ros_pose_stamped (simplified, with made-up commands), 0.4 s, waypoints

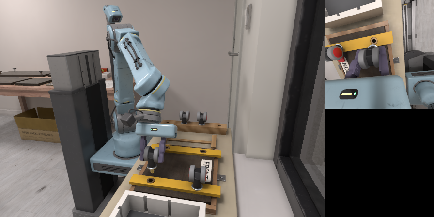R 321 -434 87, 1 -49 -87, -100 0 -1, 38. Camera 503 -885 388, -26 91 -33, 96 26 -4
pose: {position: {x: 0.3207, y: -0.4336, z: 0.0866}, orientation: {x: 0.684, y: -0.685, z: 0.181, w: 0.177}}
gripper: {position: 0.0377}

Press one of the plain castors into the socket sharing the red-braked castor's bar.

pose: {position: {x: 0.3209, y: -0.4462, z: 0.0833}, orientation: {x: 0.683, y: -0.685, z: 0.181, w: 0.177}}
gripper: {position: 0.0285}
